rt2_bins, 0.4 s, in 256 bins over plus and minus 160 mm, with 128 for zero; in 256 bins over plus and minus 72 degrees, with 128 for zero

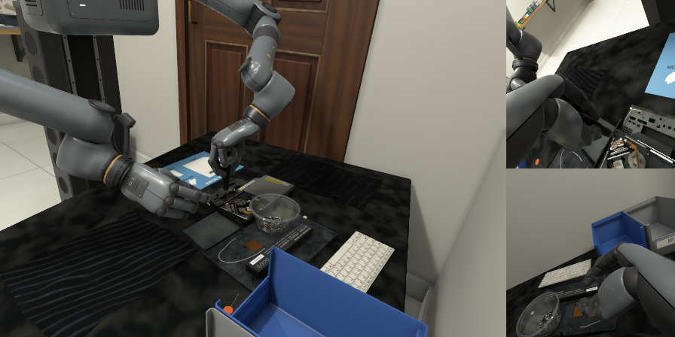R 514 -104 643, 30 81 -50, 94 -35 1, 8, tips 17 29 123, 25 64 125, 6 44 75, -13 40 67. L 449 55 622, 2 -5 -100, 53 85 -3, 8, tips 17 -34 123, 24 -57 124, 6 -59 124, -14 -43 56. Base. Camera 883 -468 960, -50 74 -44, 81 59 7

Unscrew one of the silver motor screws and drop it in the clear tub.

0 128 128 128 128 128 128 233 128 128 128 128 128 128 128 128 128 128 128 128 130 130 128 126 128 40 255 128 128 128 128 128 128 128 128 128 128 128 128 128 128 128
